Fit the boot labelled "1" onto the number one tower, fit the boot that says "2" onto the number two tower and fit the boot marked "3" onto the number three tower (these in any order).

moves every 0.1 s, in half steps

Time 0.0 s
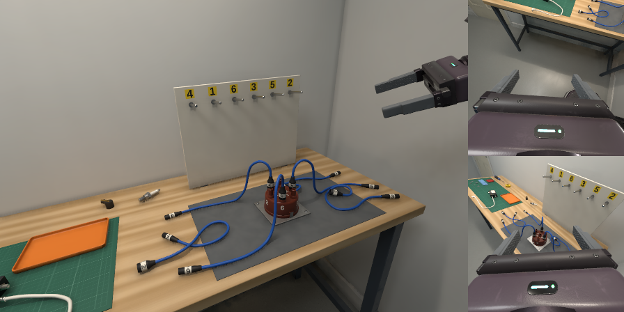C524 R574527370417536542536478590110e616432330 L493523182455573552580507560110e580499106

R502500500500500500460 L502498500
R494504510490500498460
R480510528476500492460
R466516546468502488500 L502500498
R456520556466502488460
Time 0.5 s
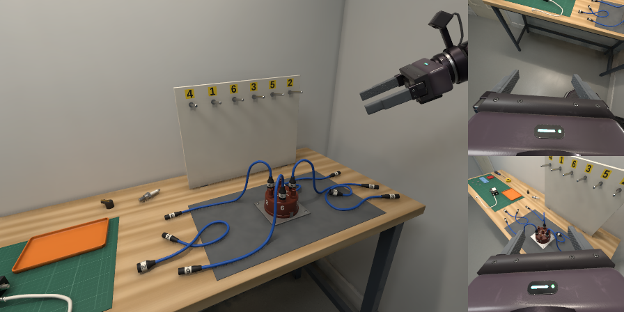C524 R568530378420549535536493593082e609430326 L493523182455573552580507560110e580499106

R454520562466504488460e440514498
R456520564466506486460e434522504
R458522560466506486466
R462518552468506486500
R476510534464518492500
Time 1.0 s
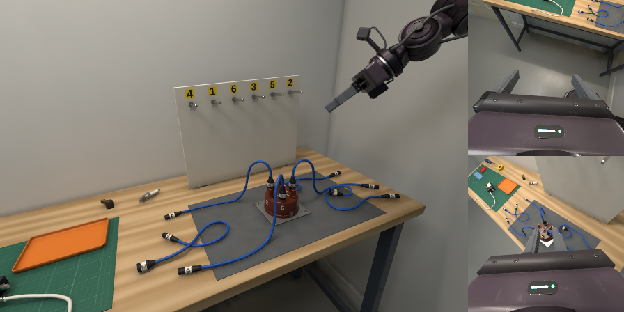C524 R556535394428567520542518589026e597436329 L493523182456573552580507560110e580499106

R492502514456536504500
R502498500446552514500
R504498498436564518500
R502498498432568518500
R502498498430568518500e522496502
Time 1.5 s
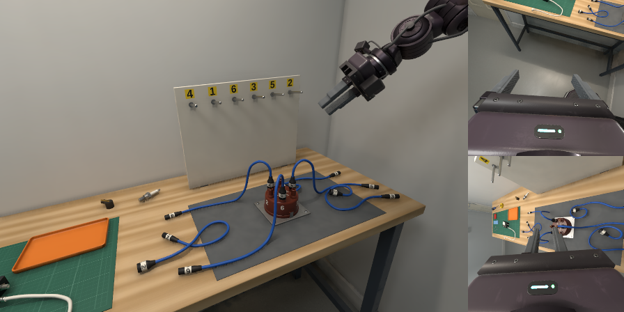C524 R556536395430568519570564532026e603434330 L493523182455573552580507560110e581499106

R502500498430568520500e512498502 L500500500
R502500500430568520500e500500500
R502498500434564518500e500500500
R502498498442556514500e494500498
R492504510454540504500
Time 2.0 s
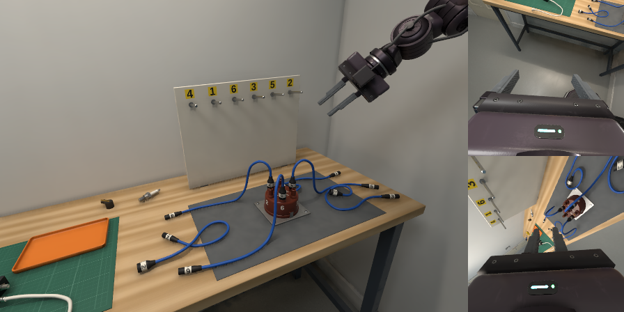C524 R556536395430569518554568451026e604434330 L493523182455573552580507560110e580499106

R478512532464522492500
R464520550468512486500
R456526560470510482500
R454532560470508480500
R456534558472510480500e478584558
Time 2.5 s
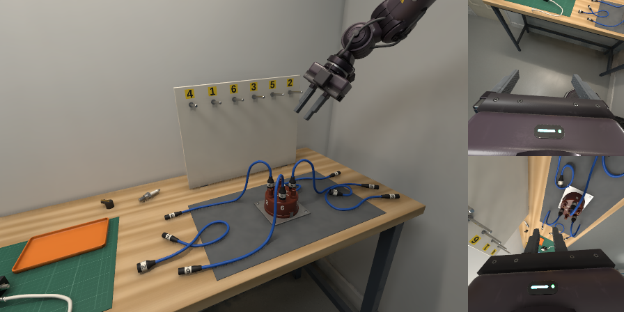C524 R544543409443582502556540427026e601446341 L492523182456573552580507560110e580499106

R468530548474512482500e474588550
R478524532478510484500e480582538
R486520520482510486500e480584532
R494510510490506492500e482562516
R500502500
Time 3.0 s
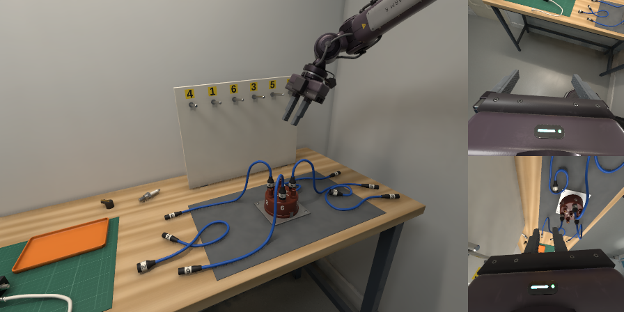C524 R539550417454589492554520418026e595467351 L493523182455573552580507560110e581499106

R500496496500500500500
hold
hold
hold
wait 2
R502496496
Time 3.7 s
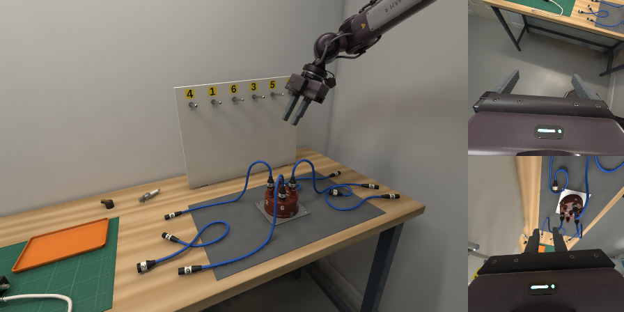C524 R539549417454589492554520418026e595468351 L493523182455573552580507560110e580499106

hold
hold
hold
R502500498 L502502498
R502508498e498512500 L502508498e496508500
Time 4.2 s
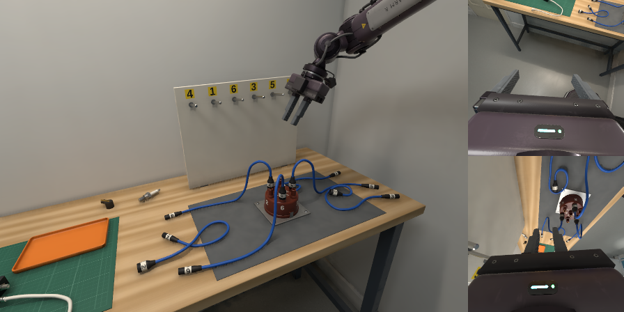C524 R539549416454589492554520418026e595468351 L493524182455573552580507560110e581499106

R502518498e498524500 L502520498e494520500
R502530496e500534500 L502532498e496530500
R502540498e500542500 L502540498e498538500
R502548498e498548502 L502548498e502538500
R502542498e498544502 L500544498e500536500
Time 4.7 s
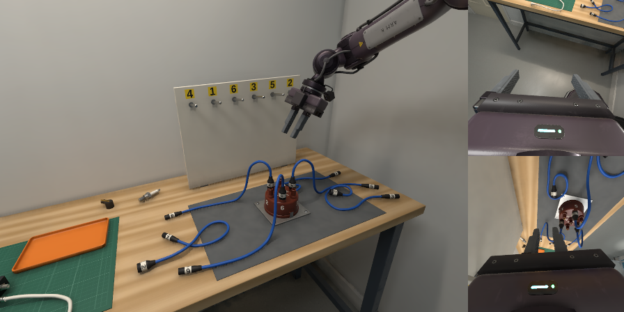C524 R539561416454589492554520418026e595477351 L493535182456573552580507560110e581508106

R502534498e498540500 L502536498e496534500
R502530498e500536500 L502530498e494532500
R502532496e500536500 L502532498e496532500
R502532496e500538500 L502534498e496534500
R502536498e498542500 L502538498e496536500
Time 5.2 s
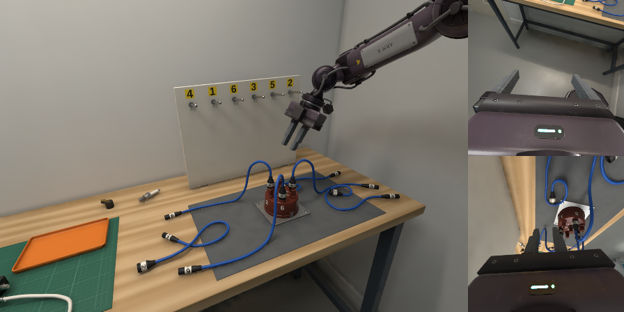C524 R539570416454589492554520418026e595487351 L493544182455573552580507560110e581518106

R500534498e498540500 L502536498e496534500
R500534498e500538500 L502534498e496534500
R502532498e500538500 L502534498e496534500
R504532496e500538500 L502534498e494534500
R502534496e500540500 L500536498e494536500
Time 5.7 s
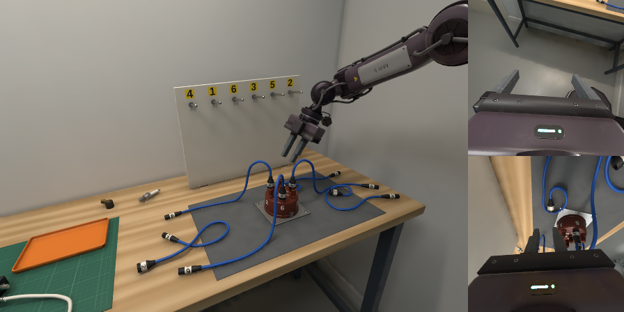C524 R539580416454589492554520418026e595497351 L493554182455573552580507560110e581528106

R500538498e500544500 L500540498e494540500
R500538498e500544500 L502540498e496540500
R502540498e500544500 L502540498e496540500
R502538498e498544500 L502540498e496540500
R502536498e498542500 L502536498e496538500
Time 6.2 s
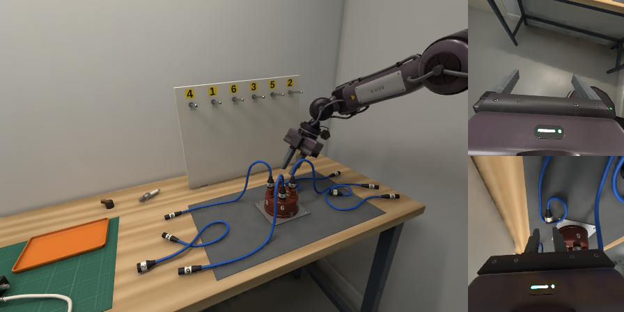C524 R539592416454589492554520418026e595508351 L493566182455573552580507560110e581539106

R502530498e500538500 L502530498e492536500
R502518498e502530500 L502520498e490532500
R502506498e502516500
hold
hold
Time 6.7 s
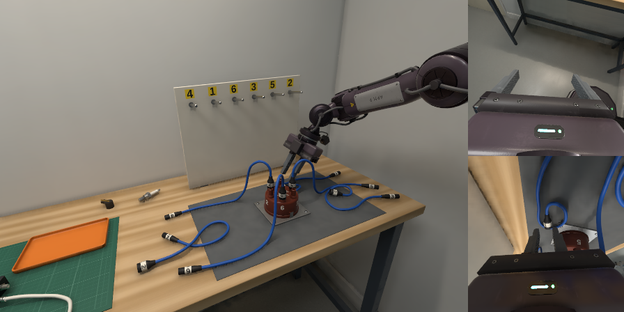C524 R539595416454589492554520418026e595514351 L493569182455573552580507560110e580546106

hold
hold
R496516496
R492534496
R490538496
R492534498
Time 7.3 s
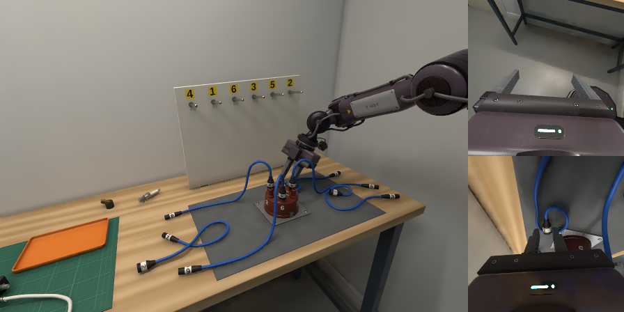C524 R538601416454589492554520418026e593518351 L493569182455573552580507560110e580546106

R494524498
R496516498
R498508498 L502500498
hold
R500502498500502500474
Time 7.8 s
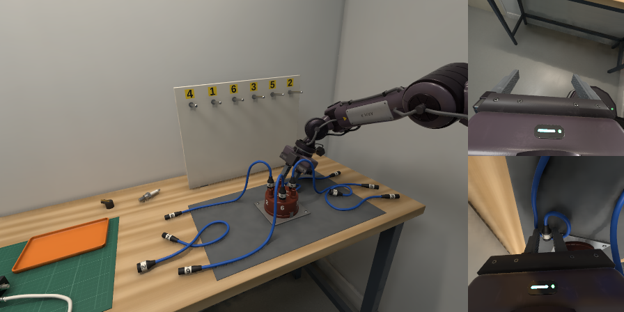C524 R536605416454589492554520418026e592523352 L493569182455573552580507560110e580546106

L500500500
hold
hold
R502500498
hold
R502490498
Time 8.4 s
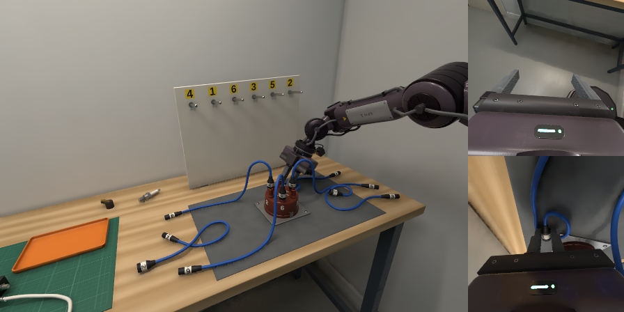C524 R536605416454589492553520418019e591522352 L493569182455573552580507560110e580546106

R502472498e496496496
R502448498e496488494
R502428496e504472494
R500438496
R502470496
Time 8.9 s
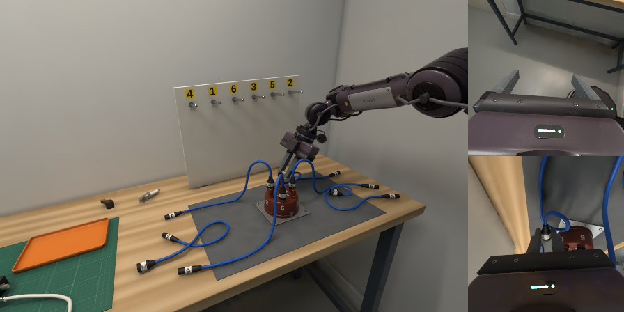C524 R536592416454589493553520418019e592517350 L493569182455573552580507560110e580546106

hold
hold
hold
hold
R498476492512496510500
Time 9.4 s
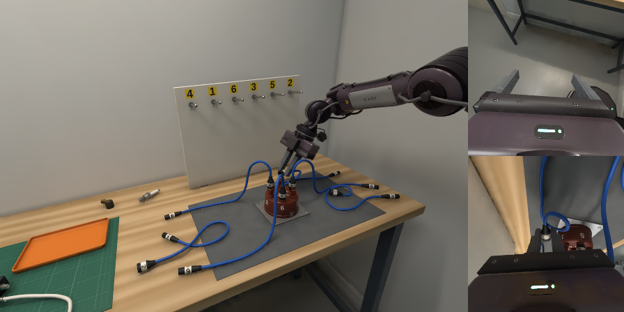C524 R536592416454589492553520418019e592517350 L493569182455573552580507560110e580546106

R498452488524492520500
R500430482530492520500
R502422476530492520500
R502420470530492518500
R502426466530494518500
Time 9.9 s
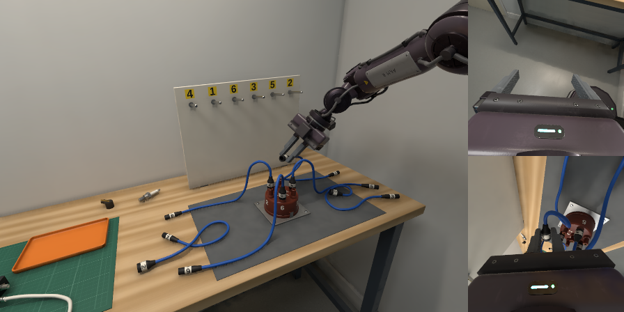C524 R536574411439578511552550431019e583496334 L493569182455573552580507560110e580546106

R502434464532494518500
R502448466532490514500
R502470480534478504500
R502490494540466492500
R500502500548454486500
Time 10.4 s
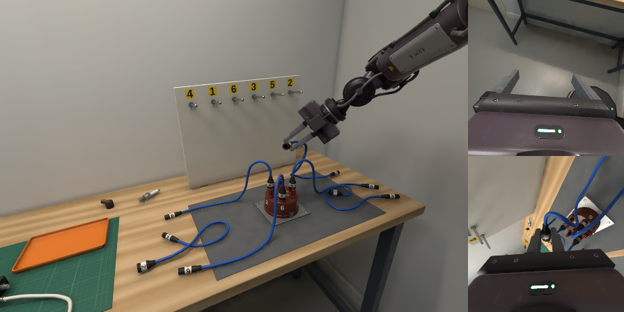C524 R536563404430567523557573462019e578488321 L493570182455573552580507560110e580546106

R500502502554446482500
R502500500556444482500e496506502
R502498498558444482500e500500500
R504498498558444482500e498502500
R502498498558446482500e500500500
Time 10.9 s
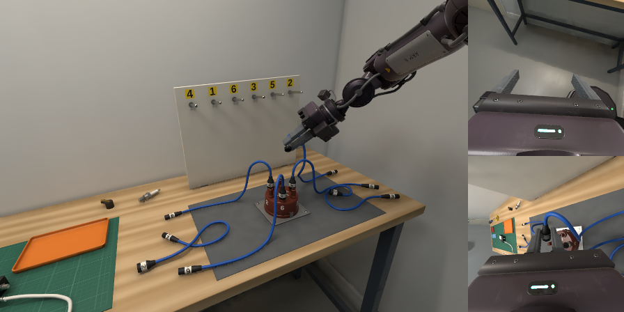C524 R536563405430567523570561535019e576490321 L493569182455573552580507560110e580546106

R502500500552450484500
R502496496544460488500e498500496
R502480480538476498500e502476472
R502466460536490508500e496466446
R502476440534496512500
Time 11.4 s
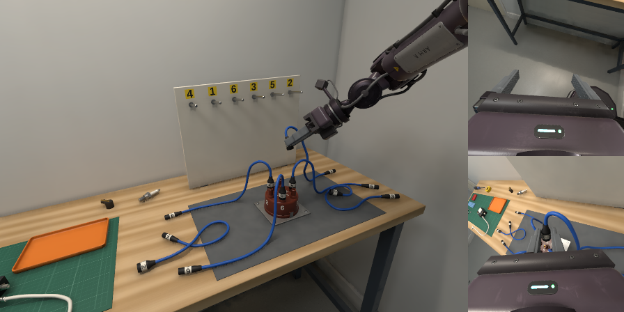C524 R536560401426561529557533575019e575486315 L493569182455573552580507560110e580545106

R500498430534498514500
R500530442534498514500
R502560460534498512500
R502576476534500512500
R502576484534502512500
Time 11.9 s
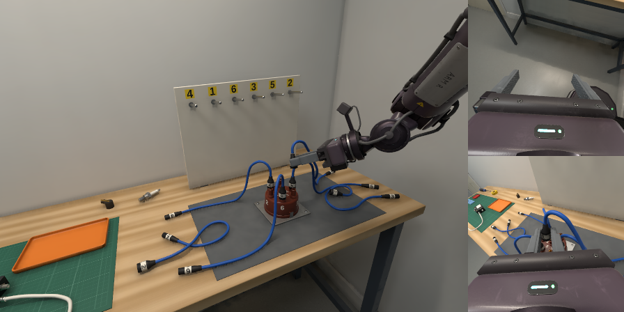C524 R535570386420540545553513584019e569489309 L492570182456573552580507560110e580546106

R502562490534502512500
R504546496532504510500
R504524500520502506500
R502506500508500502500
R502498498e504498504
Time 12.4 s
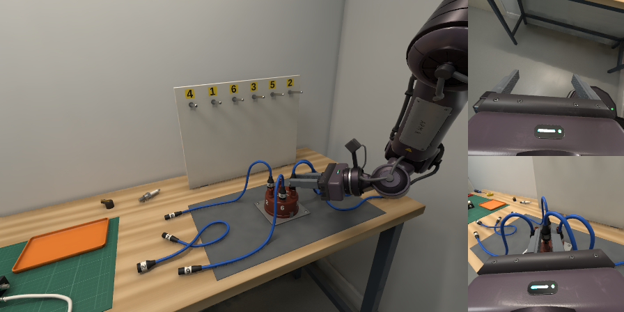C524 R536580385419523554555497584019e566500320 L493570182456573552580507560110e580546106

hold
hold
hold
hold
R504498502
hold
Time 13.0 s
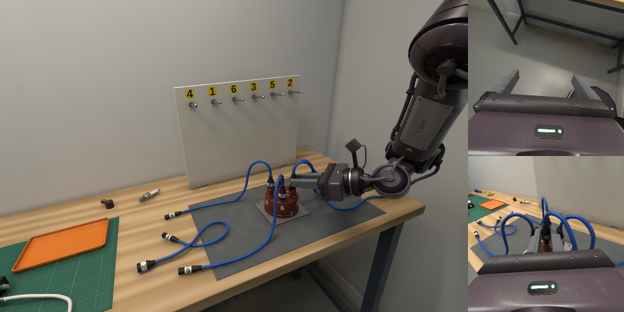C524 R536580385419523554555497584019e566499320 L492570182455573552580507560110e580546106

hold
hold
R504506498500500502500
R506514494
R506518496500500502500
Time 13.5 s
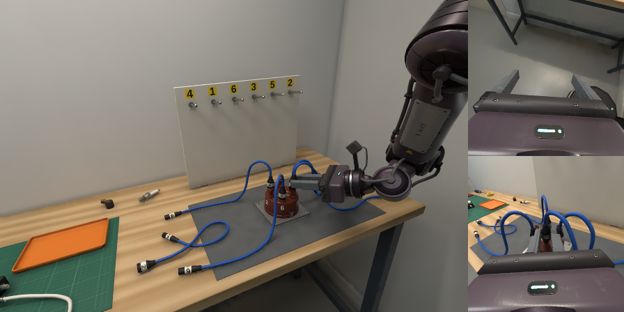C524 R536582385419523554555498584019e566501322 L493570182455573552580507560110e580546106

R504518500500500502500
R502518500
R504518500
hold
R502506500498500498510
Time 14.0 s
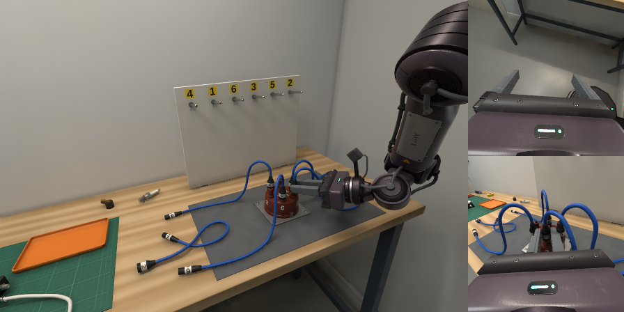C524 R536585385418521554555498584019e566506325 L493570182455573552580507560110e580545106

R502502500498500498507
hold
R504502500
R502500500498500498500
R500500498490506492500
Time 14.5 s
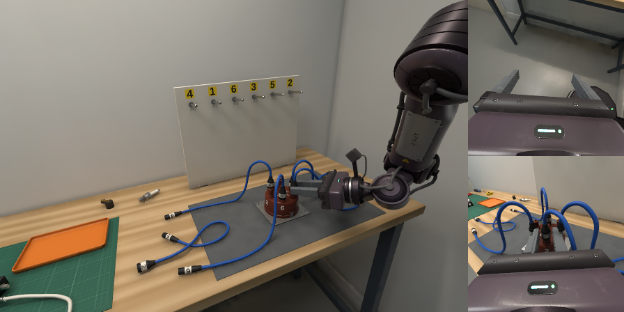C524 R536586385419523554555499584026e566505324 L492570182456573552580507560110e580546106

R500500498480512484500
R504500500476514480500
R506500502476516478500
R506502504476516478500e504458430
R504502502476516478500e486482428
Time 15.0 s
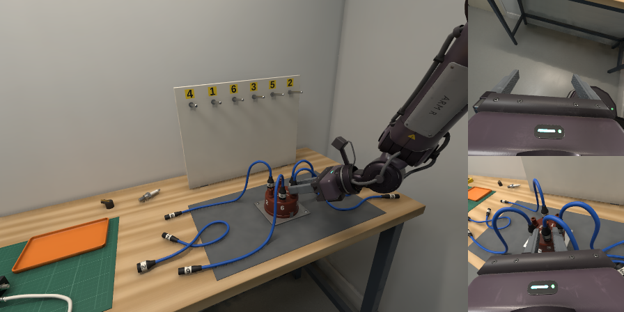C524 R536586385432547556565505576026e569488307 L493570182455573552580507560110e580546106

R502502500476516480500
R502500502476516480500
R504504502476516480500
R504502500476516480500
R502504498476516480500
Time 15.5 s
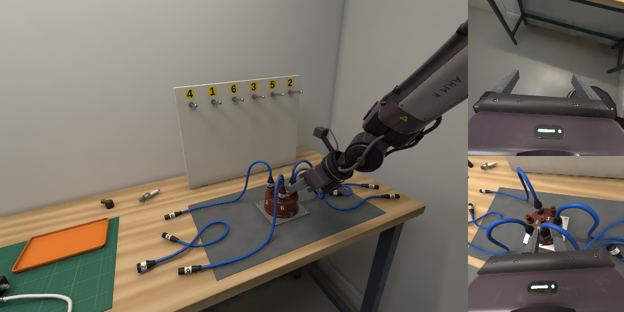C524 R536587385451571551577507564026e568485296 L493570182456573552580507560110e580546106

R502502500476514480500
R502502500474514480500
R504502500476514480500
R504504498476514480500
R504504498476516480500
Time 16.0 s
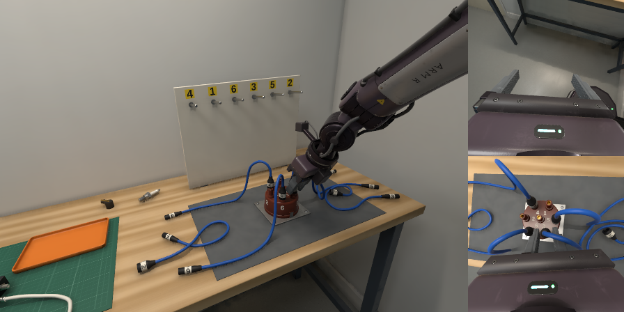C524 R536588385473589538586505551026e568485296 L492570182455573552580507560110e580546106

R504502498476516480500e494514524
R504502498478512480500e488520524
R504500500486508488500
R504500500
hold
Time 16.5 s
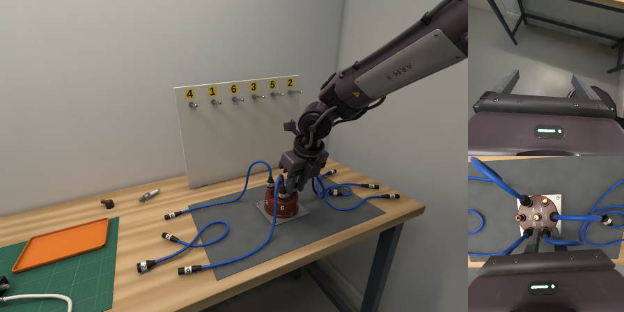C524 R537589384489596525591500541026e566487301 L492570182456573552580507560110e580546106

R502498500500500500474
hold
hold
hold
hold
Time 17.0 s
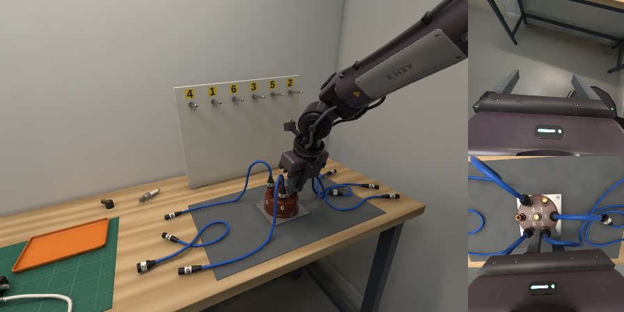C524 R537589384489596525591500541019e566488301 L492570182455573552580507560110e580546106

hold
R504496500
R504486500
R504470500
R504452500
R504452498
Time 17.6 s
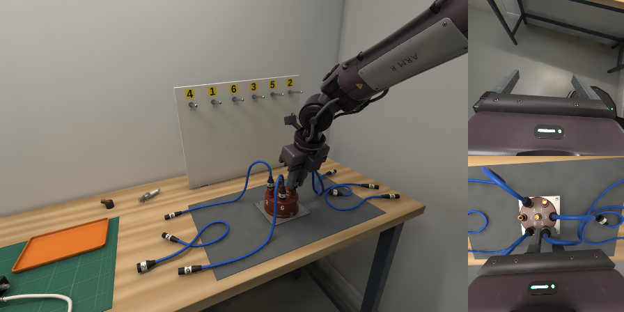C524 R537583384489596525591500541019e568485299 L493570182456573552580507560110e580546106

R502472500
R500492502
hold
hold
hold
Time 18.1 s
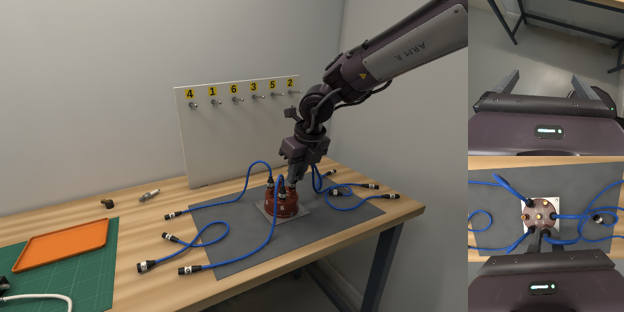C524 R537580384489596525591500541019e569484298 L492570182456573552580507560110e580546106

R502470502500486500500
R500442508500472500500
R498420514500468500500
R494410522500468500500
R488420538500468500500
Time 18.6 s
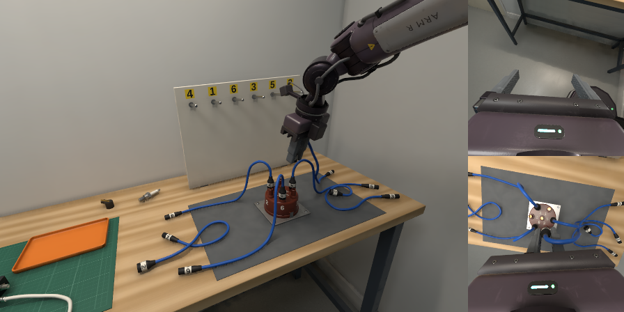C524 R536563387483596523579499561019e574480300 L493570182455573552580507560110e580546106

R484448552498468500500
R484510548498468500500
R488570536500468502500
R492598522502468502500
R496598512502468502500
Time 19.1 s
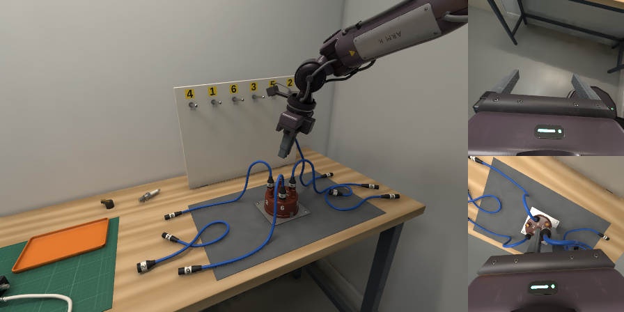C524 R532570398478596516557500582019e574487316 L492570182456573552580507560110e580546106

R500580504500468502500
R502558502500470500500
R502530500500482500500
hold
R502498498
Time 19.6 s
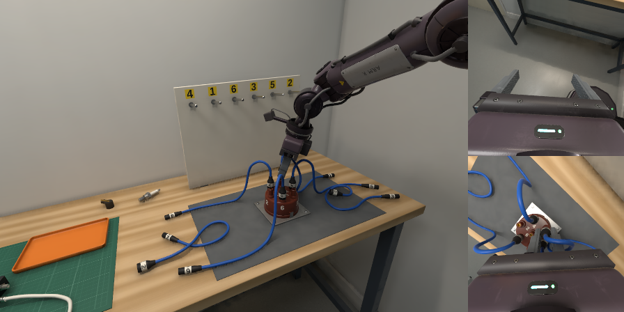C524 R531584399475596511539500592019e571494321 L493570182455573552580507560110e580546106

hold
hold
hold
hold
hold
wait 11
